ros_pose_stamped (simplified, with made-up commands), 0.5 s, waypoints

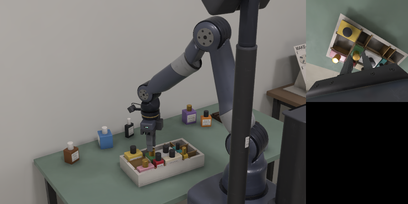R 402 152 110, -1 -1 -100, 66 -76 0, 30. Base. Camera -799 908 899, 77 -49 -39, -55 -84 -2
pose: {position: {x: 0.4016, y: 0.1520, z: 0.1099}, orientation: {x: 0.937, y: 0.350, z: -0.004, w: 0.003}}
gripper: {position: 0.0299}
base: {forward: 0.0000, left: 0.0000, turn_left: 0.000}

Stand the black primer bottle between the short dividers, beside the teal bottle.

pose: {position: {x: 0.5884, y: 0.1078, z: 0.1368}, orientation: {x: 0.973, y: 0.221, z: 0.060, w: -0.012}}
base: {forward: 0.0003, left: 0.0000, turn_left: 0.001}
